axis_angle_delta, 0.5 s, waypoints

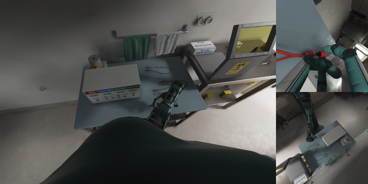R 367 -218 44, -23 73 -64, -19 61 77, 22, tips 0 29 107, 11 7 151, -13 8 151. Base. Camera 96 -15 791, 50 -11 -86, -22 -98 0

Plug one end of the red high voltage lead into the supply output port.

gripper: 0.7; thumb: 0.0 0.0 -0.2; index: -1.6 -0.9 -1.1; middle: 1.8 -1.0 -1.2
